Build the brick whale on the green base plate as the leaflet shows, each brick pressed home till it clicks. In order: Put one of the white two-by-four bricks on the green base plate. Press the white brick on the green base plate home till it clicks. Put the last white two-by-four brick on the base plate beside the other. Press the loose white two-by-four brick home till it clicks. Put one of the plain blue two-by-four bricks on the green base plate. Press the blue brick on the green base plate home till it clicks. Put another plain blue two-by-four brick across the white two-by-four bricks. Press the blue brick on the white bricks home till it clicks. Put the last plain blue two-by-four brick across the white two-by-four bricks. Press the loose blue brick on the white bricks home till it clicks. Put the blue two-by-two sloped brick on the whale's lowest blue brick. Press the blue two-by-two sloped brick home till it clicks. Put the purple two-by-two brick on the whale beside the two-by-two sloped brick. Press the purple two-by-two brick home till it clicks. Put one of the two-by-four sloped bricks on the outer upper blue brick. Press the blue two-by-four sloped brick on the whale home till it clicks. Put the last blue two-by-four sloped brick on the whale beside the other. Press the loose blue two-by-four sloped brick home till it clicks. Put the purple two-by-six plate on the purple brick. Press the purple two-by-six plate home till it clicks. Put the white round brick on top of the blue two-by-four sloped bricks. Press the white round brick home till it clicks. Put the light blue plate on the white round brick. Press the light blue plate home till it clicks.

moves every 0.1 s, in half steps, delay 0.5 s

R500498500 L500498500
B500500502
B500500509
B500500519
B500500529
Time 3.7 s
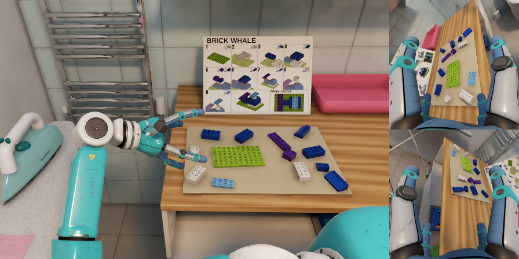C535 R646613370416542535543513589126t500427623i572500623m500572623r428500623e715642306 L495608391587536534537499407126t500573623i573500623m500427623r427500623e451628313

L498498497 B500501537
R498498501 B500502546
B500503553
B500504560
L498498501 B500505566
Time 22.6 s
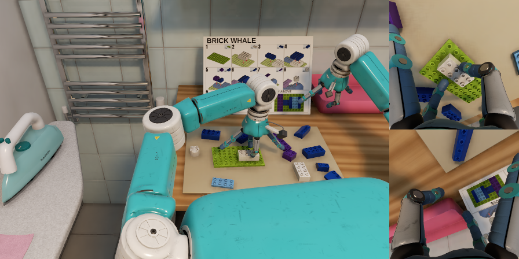C535 R608633482498593536475465590046t500471624i596500609m500530623r407500612e646626417 L543654439497600502500502400029t500520623i593500611m500478623r406500610e480611407

L496498500499500498500t500495500m500505500
L496498500t500495500m500505500
Lt500495500m500505500
L500502500t500495500m500505500
L500510500t500496500m500505500
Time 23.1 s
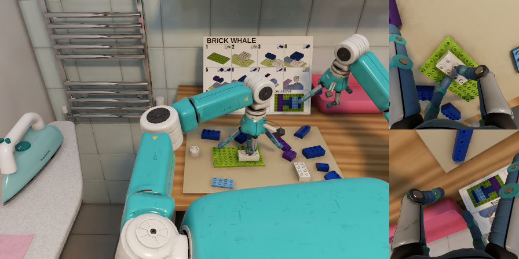C535 R608633482498593536475465590046t500471624i596500609m500530623r407500612e646626417 L541654440499600501500501400014t500512623i592500612m500485623r406500610e478611407

L500518500m500506500
L499526498t500499499m500502499
L500534496497500499500t500495497i502500498m500505497r499500499
L500534496497500499500t500493496i501500499m500507496r501500501
L501532493t500489495i499500501m500510496r503500502
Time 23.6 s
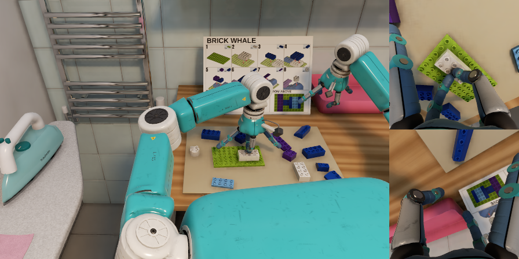C535 R608633482498593536475465590046t500471624i596500609m500530623r407500612e646626417 L541654440500600500500500400001t500505623i592500612m500491623r406500610e477611407

L501530490t500489494i497500502m500511496r505500504
R501498502 L501530490i496500503r506500504
Li496500503r505500504
Li495500504r506500504
R500498500 L499498503500500500500r506500504
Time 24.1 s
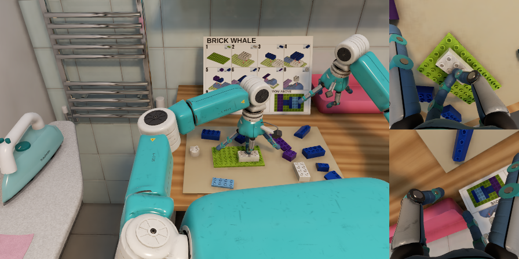C535 R608633481498593536475465590046t500471624i596500609m500530623r407500612e646626417 L540656441501600502501502400000t500504623i591500613m500496620r407500611e477613407

Li498500501r504500503
R500498500 Lr504500502
Li499500500
R500498500 Li497500502m500510494r501500500
L500500500t500492495i494500503m500506497r504500502
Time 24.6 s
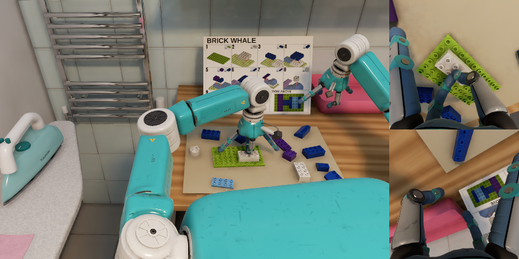C535 R608633481498593536475465590046t500471624i596500609m500530623r407500612e646626417 L541656440501600502501502400000t500503623i586500617m500496620r414500617e477612407

L499496498t500496497i497500502m500501499r502500501
L499490498t500498498i499500500m500498500r501500500
L500482500t500510500i508500495m500487502r492500495
L505480497503500496500t500508500i513500491m500491502r486500491
L514486492507500492500t500516500i514500490m500482502r487500491
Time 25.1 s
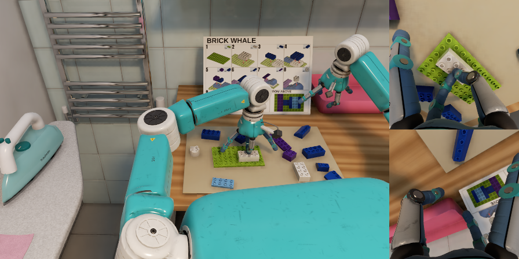C535 R608633482498593536475465590046t500471624i596500609m500530623r407500612e646626417 L541656441501600502501502400000t500505624i583500619m500497621r419500619e477612407

L535492480513500486500t500520500m500479501r489500492
L565496465515500482500t500524499i506500495m500474500
L594496452514500483500t500526500m500474500
L611498444507498487500
L609498445495500491500t500510500
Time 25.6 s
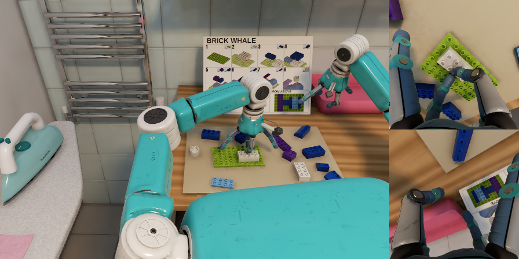C535 R608633482498593536475465590046t500471624i596500609m500530623r407500612e646626417 L541653441502600503501503400009t500511624i586500617m500489622r415500617e477611407

L597498452485500494500
L573498463484500495500
L543498478486502499500
L518498492490502499500
hold
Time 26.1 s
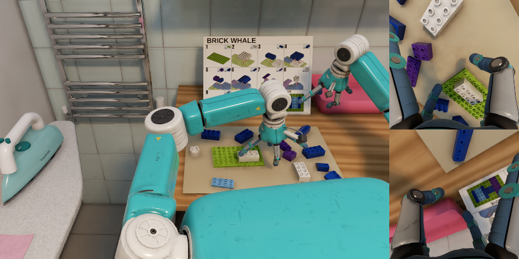C535 R608633482498593536475465590046t500471624i596500609m500530623r407500612e646626417 L561652431515598513502513401071t500543624i596500609m500459623r404500609e484612407

hold
hold
hold
hold
hold
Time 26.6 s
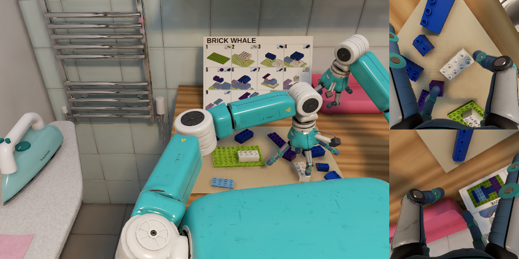C535 R608633482498593536475465590046t500471624i596500609m500530623r407500612e646626417 L578652423518598500502500400078t500546623i596500609m500454623r404500609e499612404

L498498501
hold
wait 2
L502506499
L502516499
L501526497
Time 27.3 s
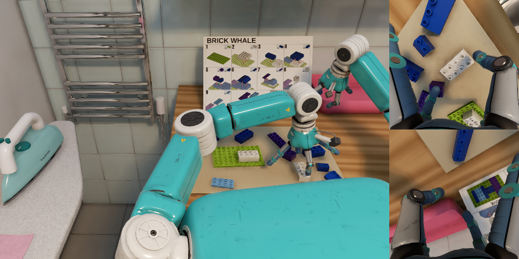C535 R608633482498593536475465590046t500471624i596500609m500530623r407500612e646626417 L577652423518598500502500400078t500546623i596500609m500454623r404500609e499612404

L501532497t500496500m500504500
L500530500t500495500m500505500
L500520500
Lt500495500m500505500
L501502497t500495500m500505500
Lt500495500m500505500
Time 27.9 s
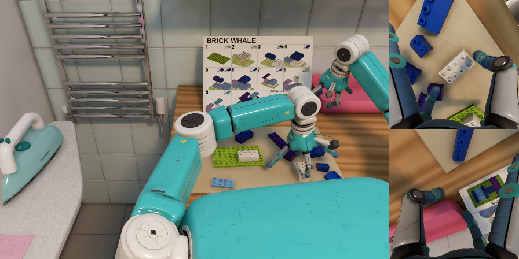C535 R608633482498593536475465590046t500471624i596500609m500530623r407500612e646626417 L578656423518598500502500400078t500546623i596500609m500454623r404500609e499614404

Lt500494500m500505500
Lt500494500m500505500
L500492500t500497499m500504499
L500478500502500499500t500494498i497500502m500510498r502500501
L497464502503496498500t500491497i495500504m500515496r505500504
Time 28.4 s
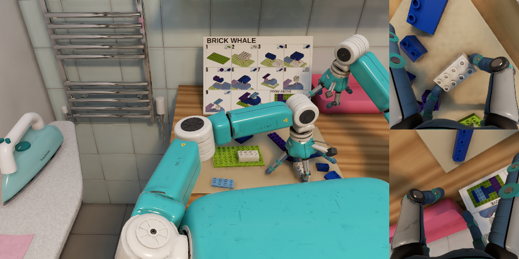C535 R608633482498593536475465590046t500471624i596500609m500530623r407500612e646626417 L578661423518598500502500400066t500539624i596500609m500460623r404500609e499617404

L490448506506486499500t500490497i495500504m500515496r505500504
L477442513510472497500t500490497i495500504m500516496r505500504
L460454523512452493500i495500504r505500504e449482508
L443470534514432488500i494500504r505500504e440494511
L436486541509422483500i494500504r506500504
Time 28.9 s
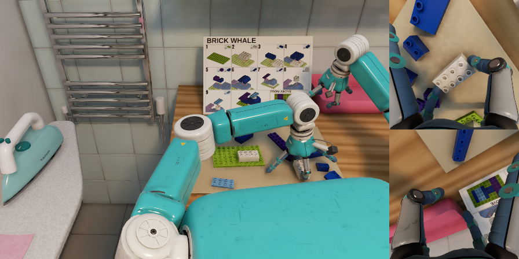C535 R608633482498593536475465590046t500471624i596500609m500530623r407500612e646626417 L578658423519598501502501400060t500536623i594500610m500463623r405500610e499616404

L432494543504420482500t500490498i494500504r506500504
L433498544496420484500i494500503r506500504
L433502544489420488500i494500503r506500503
L433506544483418494500i494500503r504500502
L437510542481422499500
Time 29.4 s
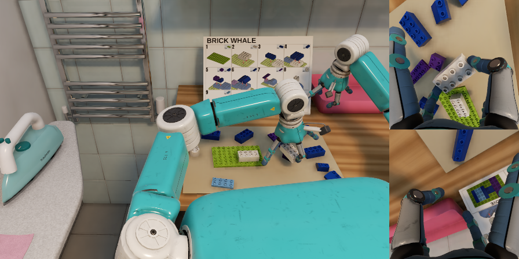C535 R608633482498593536475465590046t500471624i596500609m500530623r407500612e646626417 L566647431521595521551508414059t500536623i586500616m500463623r413500616e485610407

L444514539484430504500i496500502r503500501
L458516531488444507500
L474512519492464507500r503500501
L489506509496484505500
L497500502499494503500
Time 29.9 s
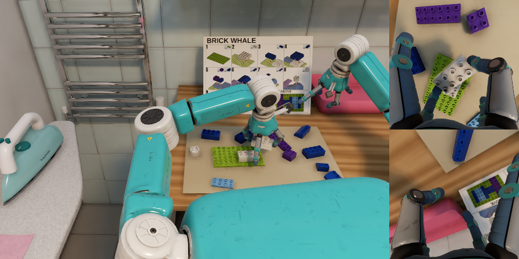C535 R608633482498593536475465590046t500471624i596500609m500530623r407500612e646626417 L549649443513596525594496466059t500536623i579500620m500464623r420500620e475611407

L499498498
hold
hold
L502500499
L501504497
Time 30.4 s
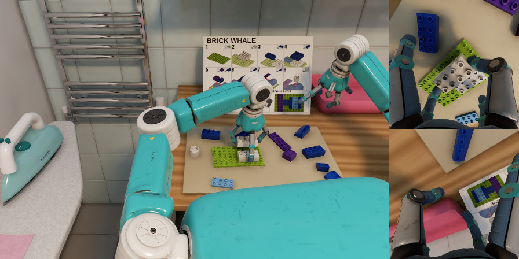C535 R608633482498593536475465590046t500471624i596500609m500530623r407500612e646626417 L540652448500598518600500502059t500536623i576500622m500464623r424500621e477611407

L500508496498500501500
L500512496
L502516495
L502516495
L500514496
L501514497
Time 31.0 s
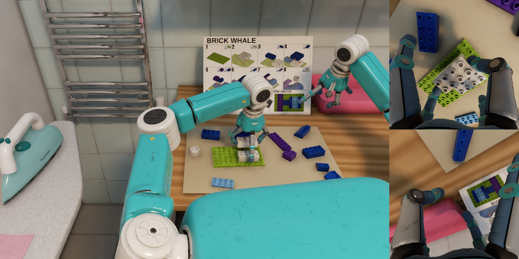C535 R608633482498593536475465590046t500471624i596500609m500530623r407500612e646626417 L540653448500598519600500503059t500536623i576500622m500464623r424500621e477612407

L499510498499500498500
L500506500
hold
hold
hold
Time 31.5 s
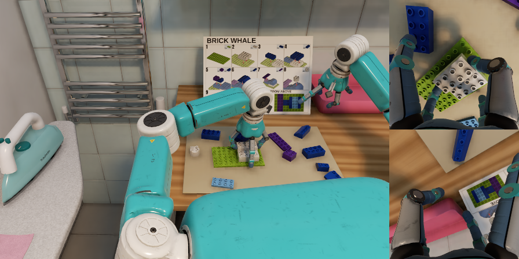C535 R608633482498593536475465590046t500471624i596500609m500530623r407500612e646626417 L540657447499598518600500502059t500536623i576500622m500464623r424500621e476614407

Lt500495499m500508499
Lt500500501m500501500
Lt500502500m500499500
Lt500503500m500497500
Lt500504499m500496500
hold
Lt500502500i507500497m500498500r493500497
Li513500493r489500494
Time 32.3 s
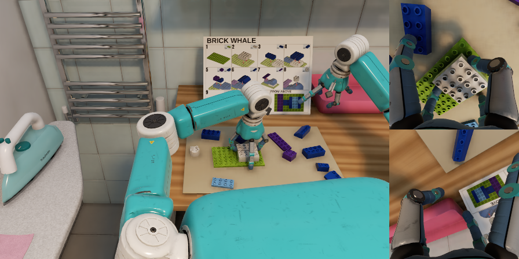C535 R608633482498593536475465590046t500471624i596500609m500530623r407500612e646626417 L540659447500598517600500502060t500536623i576500622m500463623r424500621e476615407

L501490497i514500492r488500493
L501480497i511500493r489500493
L500472500t500495500i510500492m500505500r488500491
L500470500
L499476498t500495500
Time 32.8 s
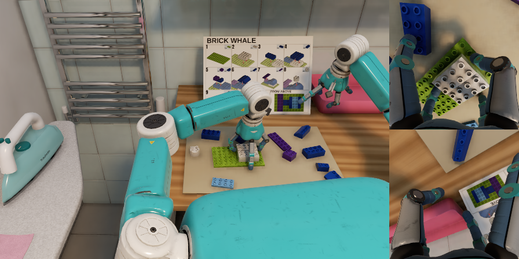C535 R608633482498593536475465590046t500471624i596500609m500530623r407500612e646626417 L540659447500598517600500502068t500541623i577500621m500459623r423500621e476616407

L499488498498500501500t500495500m500505500r498500498
L500496500496500500500t500495500m500505500
L500498500496500500500t500495500m500505500
L500496500496500500500t500495500m500505500
L500496500496500500500t500495500m500505500
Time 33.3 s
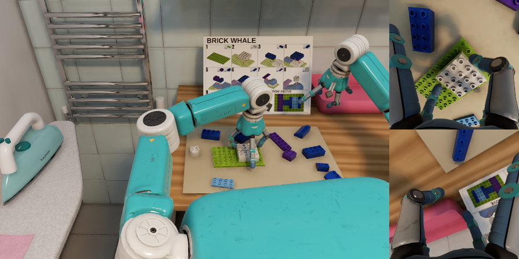C535 R608633482498593536475465590046t500471624i596500609m500530623r407500612e646626417 L541655447500598517600500503063t500538623i593500611m500462623r406500610e476613407

L500498500495500498500t500495500m500505500
L500498500495500498500t500495500m500505500
L500498500494500501500t500495500m500505500
L500498500494500501500t500495500m500505500
L500498500496500500500t500495500m500505500
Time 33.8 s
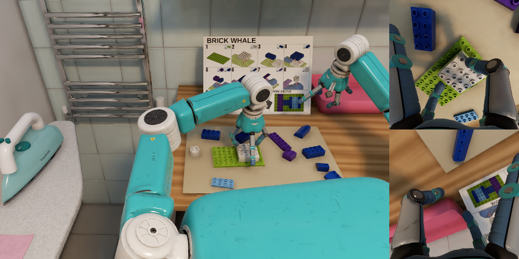C535 R608633482498593536475465590046t500471624i596500609m500530623r407500612e646626417 L540653447500599514600500503049t500531623i593500611m500468623r406500610e477612407

L500498500495500498500t500495500m500505500
L500496500495500498500t500495500m500505500
L500496500496500500500t500495500m500505500
L500498500496500500500t500495500m500505500
L500498500494500501500t500495500m500505500
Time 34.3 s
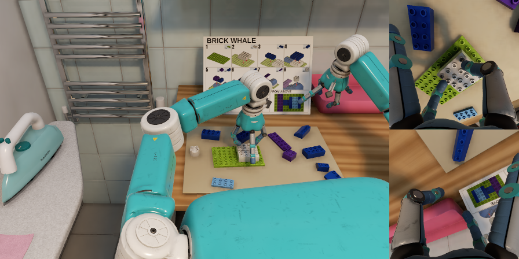C535 R608633482498593536475465590046t500471624i596500609m500530623r407500612e646626417 L540653447500600509600500503035t500523623i593500611m500475623r406500610e479612407

L500498500494500501500t500495500m500505500
L500498500496500500500t500495500m500505500
Lt500495500m500505500
Lt500495500m500505500
L499502498t500495500m500506500
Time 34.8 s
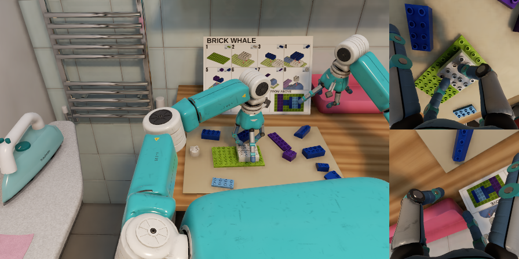C535 R608633482498593536475465590046t500471624i596500609m500530623r407500612e646626417 L540653447500600504600500502021t500516623i593500611m500482623r406500610e480612407

L499508498t500495500m500506500
L500516500t500496500m500506500
L500524500
L501530502t500495497m500505497r499500499
L501532502t500491495i500500499m500509495r501500501
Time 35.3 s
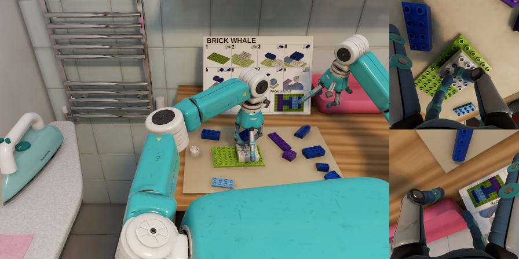C535 R608633482498593536475465590046t500471624i596500609m500530623r407500612e646626417 L540654448500600500600500502005t500508623i593500611m500489624r405500610e482612407

L500528500t500490494i497500502m500513492r504500504
L501528497i495500504r506500505
Li496500503r507500505
L500526496i497500502
Lm500512494r504500503
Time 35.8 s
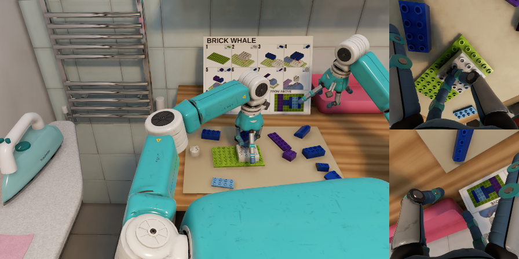C535 R608633481498593536475465590046t500471624i596500609m500530623r407500612e646626417 L540656448500600501600500502000t500504623i593500611m500495622r406500610e481613407

L501526497496500500500r505500503
Li501500499r505500503
Lr503500502
L501522497r503500502
L500516500i503500498
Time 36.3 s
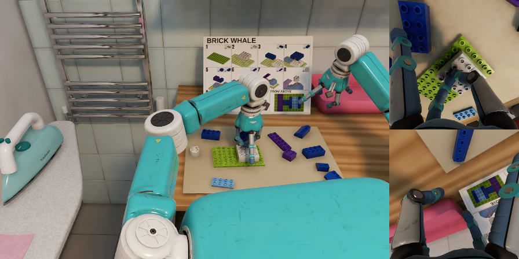C535 R608633481498593536475465590046t500471624i596500609m500530623r407500612e646626417 L540656448500600502600500503000t500503623i585500618m500496621r413500616e481614407

L500504500t500494496i505500497m500509496r501500500
L500490500t500507500m500495500r495500496
L497480502503496498500t500523502i510500493m500480502r487500490
L491476505509488495500t500524500i512500490m500475501r486500490
L478480517513470490500i510500492r489500492e463508500
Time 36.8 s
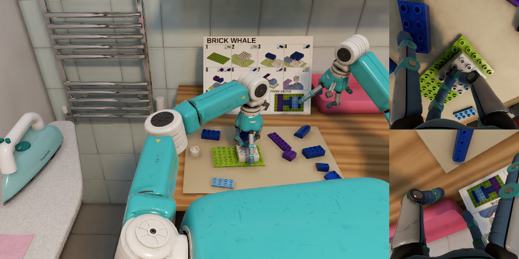C535 R608633481498593536475465590046t500471624i596500609m500530623r407500612e646626417 L540656448501600501600499503000t500503623i581500620m500496621r417500619e481614407

L462490531516446484500t500509499e444516499
L448498543516428480500i506500495
L440498548511418478500i503500497r499500499
L439498550497414479500
L437498556482412480500
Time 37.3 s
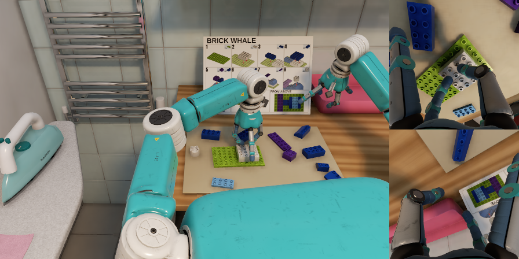C535 R608633482498593536475465590046t500471624i596500609m500530623r407500612e646626417 L539653448502600503600498507024t500521624i589500615m500483623r410500613e479612407

L443498553472418483500
L449496547467428486500
L461496533469448490500
L479496519476470495500
L491498508487486498500
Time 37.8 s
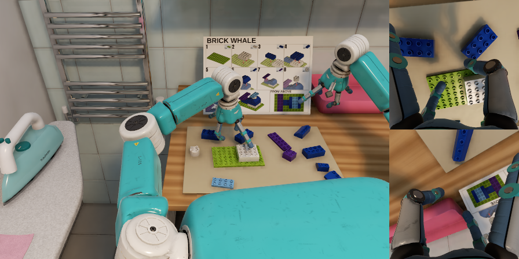C535 R608633482498593536475465590046t500471624i596500609m500530623r407500612e646626417 L524652462512598516567480572046t500529623i596500609m500470623r404500609e466616406

L497498502
hold
hold
hold
hold
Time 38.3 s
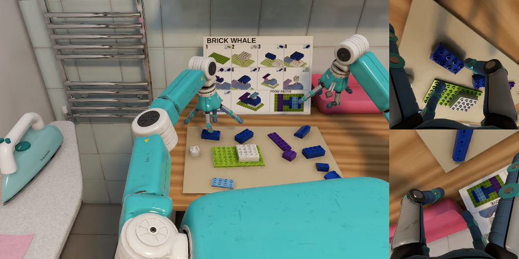C535 R608633482498593536475465590046t500471624i596500609m500530623r407500612e646626417 L514652471518598497523498597046t500529623i596500608m500470623r404500608e476612407

L501506497
L503518496
L504530495497500499500
L505534497t500495500m500504500
L503530498t500494500
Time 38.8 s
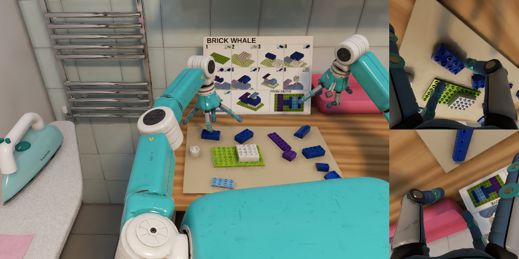C535 R608633482498593536475465590046t500471624i596500609m500530623r407500612e646626417 L514652471518598496521500598046t500529623i596500608m500470623r404500608e477612407

L501522497m500504500
L499512498t500494500m500505500
Lt500494500
Lt500494500m500505500
Lt500494500m500505500
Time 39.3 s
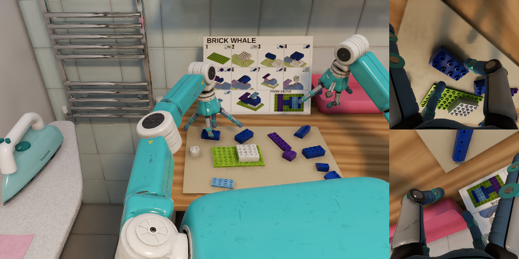C535 R608633482498593536475465590046t500471624i596500609m500530623r407500612e646626417 L514658471518598495521501598045t500529623i596500608m500471623r404500608e477615407

Lt500498499m500502499
Lt500495497i498500502m500507497r502500502
Lt500492495i495500504m500512494r505500504
L501496497t500491495m500514494
Lt500491496i495500504r505500504
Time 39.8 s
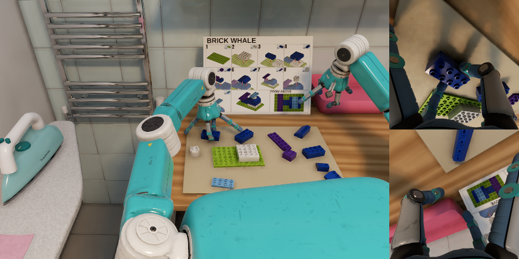C535 R608633482498593536475465590046t500471624i596500609m500530623r407500612e646626417 L514661470518598495521501598030t500520624i596500608m500477623r404500608e476617407

Li495500504r505500504
Li495500504r505500504
L500498500i494500504r506500504
L500490500i494500504r506500504
L503478496r506500504
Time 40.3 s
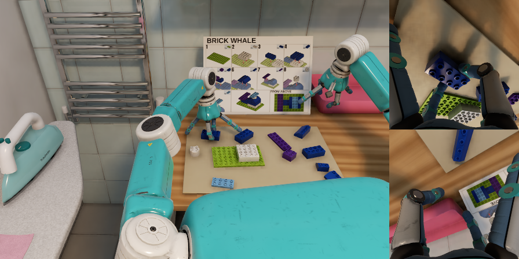C535 R608633482498593536475465590046t500471624i596500609m500530623r407500612e646626417 L515661470518598495521501598027t500518623i593500611m500478623r407500612e476617407

L507462487504498500500i494500503r506500503
L513446470510492501500i494500503
L521448447513486502500i494500503
L529464424513482502500i495500503r504500502e433510492
L533484415504480500500e448522490
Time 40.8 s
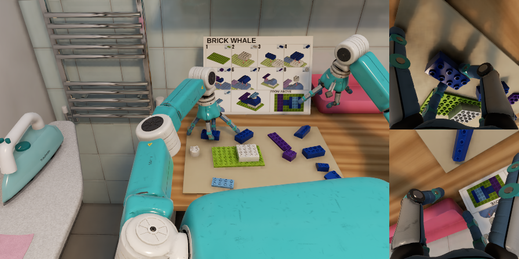C535 R608633482498593536475465590046t500471624i596500609m500530623r407500612e646626417 L515660470518598495521501598027t500518623i586500617m500478623r415500617e476616407

L534504414494480497500
L531514425487484498500
L522514446487488498500
L514508467492494498500
L506502485495498498500
